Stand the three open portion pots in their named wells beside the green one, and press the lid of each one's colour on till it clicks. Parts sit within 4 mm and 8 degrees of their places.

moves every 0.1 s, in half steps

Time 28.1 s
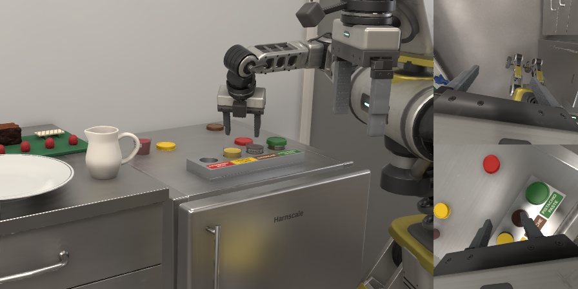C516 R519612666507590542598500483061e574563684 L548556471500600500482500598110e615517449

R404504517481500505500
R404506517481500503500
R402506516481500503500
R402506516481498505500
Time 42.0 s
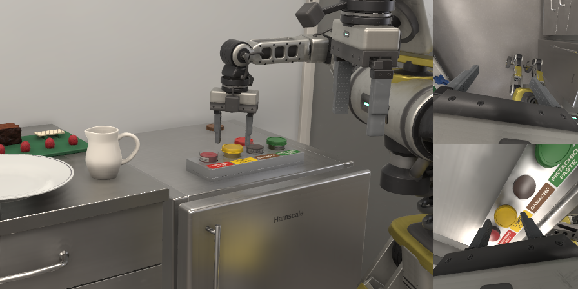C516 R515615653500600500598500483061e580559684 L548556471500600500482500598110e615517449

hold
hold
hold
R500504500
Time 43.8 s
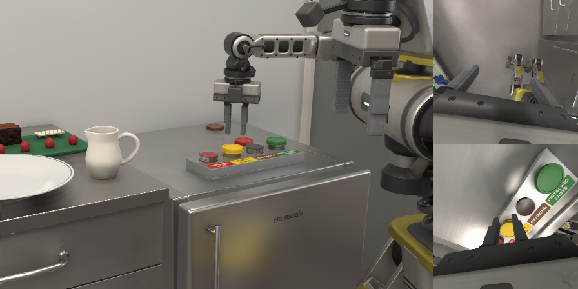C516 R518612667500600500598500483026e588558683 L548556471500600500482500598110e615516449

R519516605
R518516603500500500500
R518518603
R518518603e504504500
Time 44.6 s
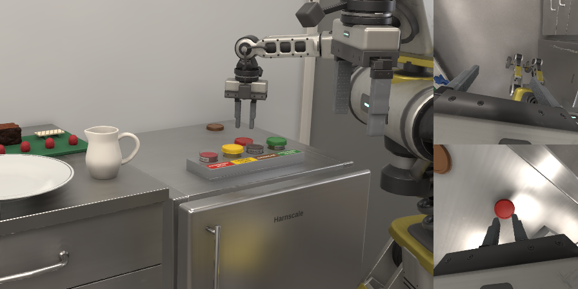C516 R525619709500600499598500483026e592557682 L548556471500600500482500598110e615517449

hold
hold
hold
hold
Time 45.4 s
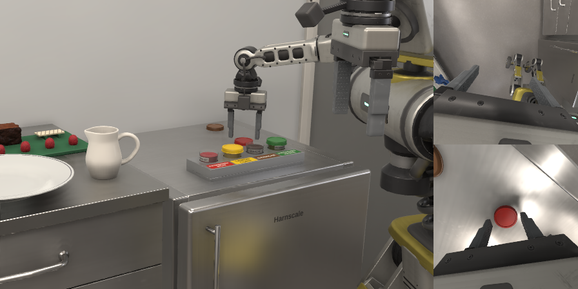C516 R525626709500600500598500483061e591558683 L548556471500600500482500598110e615517449

R500516500
hold
R500500500
hold
R500500500500500500497
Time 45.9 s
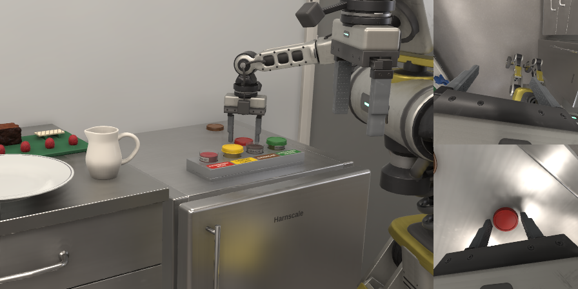C516 R525629709500600500598500483061e590558683 L548556471500600500482500598110e615517449

hold
R500500500500500500497
hold
R500500500500500500497
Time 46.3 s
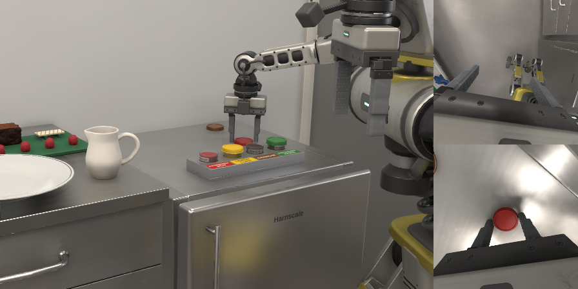C516 R525629709500600500598500483055e590558683 L548556471500600500482500598110e615517449

hold
R499496497500500500497
R494478484
R487460469498500499500
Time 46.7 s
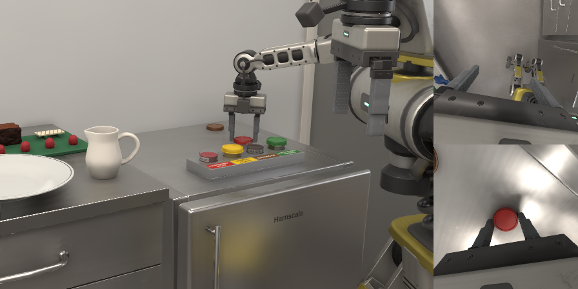C516 R524627708500600500599500483053e590558683 L548556471500600500482500598110e615517449

R480458444496500500500
R471466423493500501500e497504501
R466472415491500501500e490508502
R465476412491500501500e481506503
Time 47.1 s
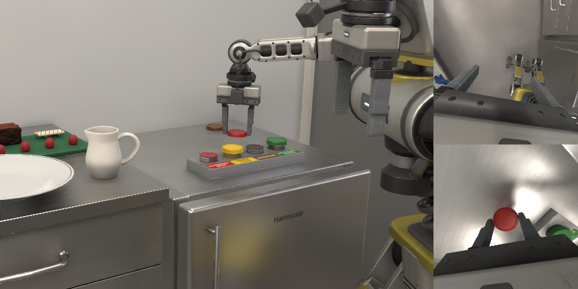C516 R518619693499600495599500483053e590558683 L548556471500600500482500598110e615517449

R467478413493500501500e477506503
R465478412493500501500e474512505
R465478412491500501500
R463480411491500501500
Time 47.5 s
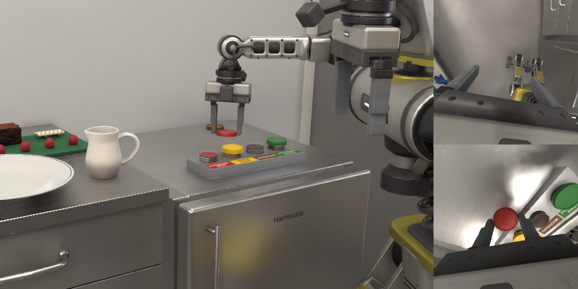C516 R511614673498599490599500483053e584560684 L548556471500600500482500598110e615517449

R466486410491500501500
R468492411492500503500
R469500422493500501500
R476506438493500501500
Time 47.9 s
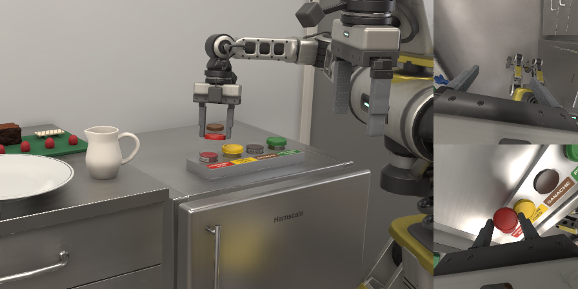C516 R503612654497599485598500483053e574563684 L548556471500600500482500598110e615517449

R486506466
R496500490
hold
hold
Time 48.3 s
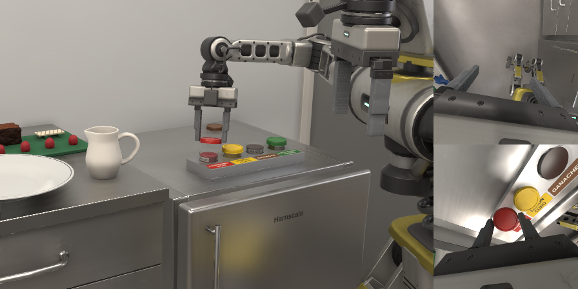C516 R502613650497598483598500483053e571564684 L548556471500600500482500598110e615517449

R497510486
R494518472
R494518472501500498500
R498512480
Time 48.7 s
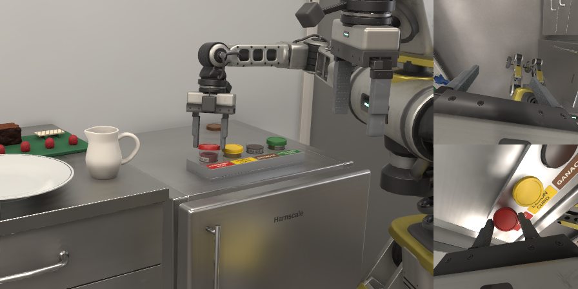C516 R501616644498599483598499483053e568565684 L548556471500600500482500598110e615517449

R499508487
R499504493502500501500
R499504497512500498500
R500506500521500496500
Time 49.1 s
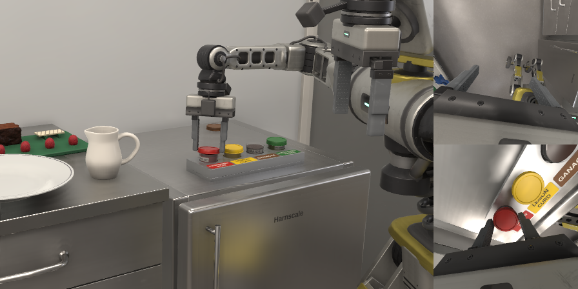C516 R501617643498599487598500483053e566565683 L548556471500600500482500598110e615517449

R500508500523500497500
R500508500519500497500
hold
R500502500503500499500
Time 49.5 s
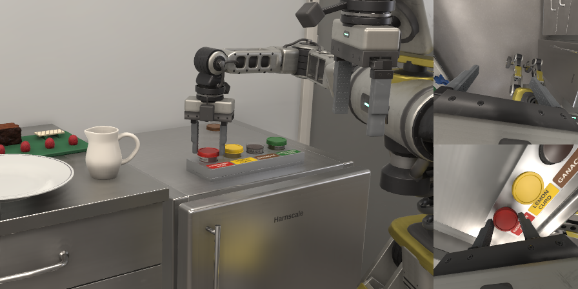C516 R501618643500600500598500483053e561567682 L548556471500600500482500598110e615517449

hold
hold
R500502500500500500508
hold
hold
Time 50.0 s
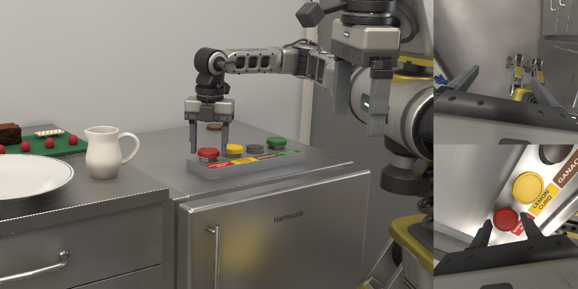C516 R501619643501600500598500482061e561567682 L548556471500600500482500598110e615517449

hold
R500492500
R499478502
R497476501
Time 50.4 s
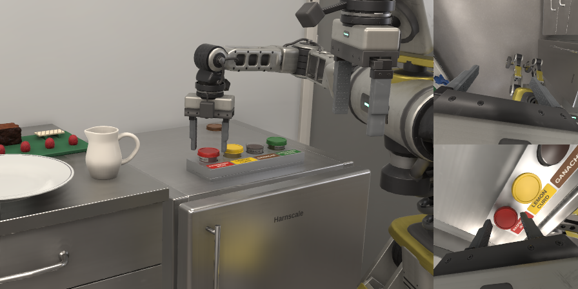C516 R500616643501600500598499482061e561567682 L548556471500600500482500598110e615517449

R498488499
hold
R500500500
hold
R500500500500500500465
hold
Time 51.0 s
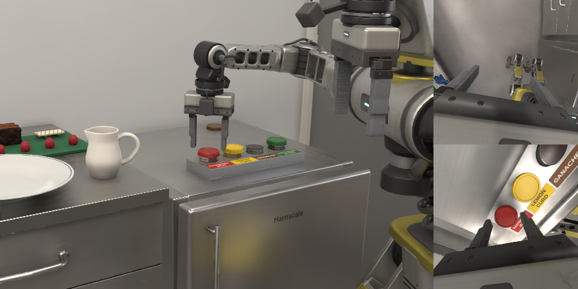C516 R500615643501600500598499483049e560567682 L548556471500600500482500598110e615517449

hold
hold
R500504500
R500512500
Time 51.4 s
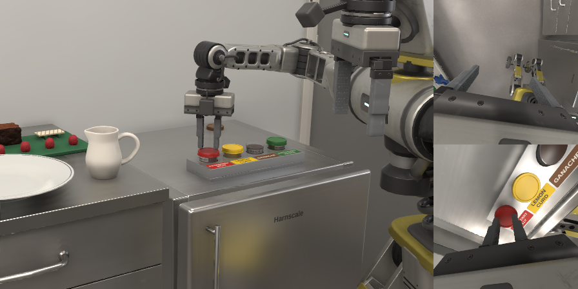C516 R500615643501600500598500482026e560567682 L548556471500600500482500598110e615517449

R500518500
R500522500
R500522500
R502522501
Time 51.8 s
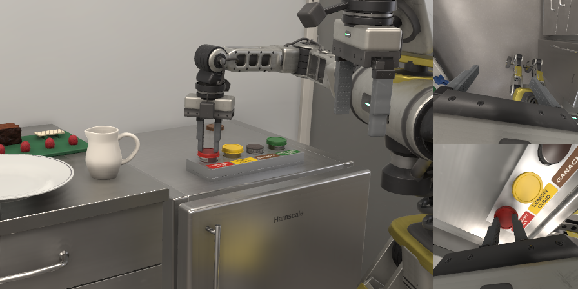C516 R500617643500600500598500482026e561567682 L549556471500600500482500598110e615517449

hold
hold
R501492507501500498500
R500466520
R501460555504498500500
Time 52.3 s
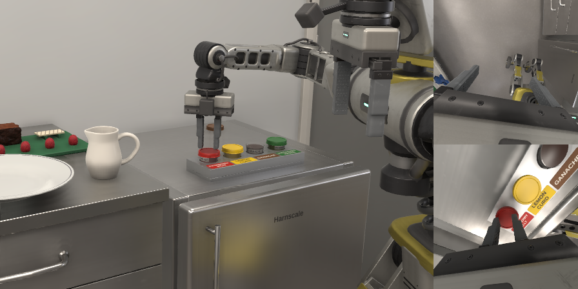C516 R500614645500600500598500482026e561567682 L548556471500600500482500598110e615517449

R507476587509496499500
R507496603511494500500
R506506606511494500500
R506508606512494498500e531492504
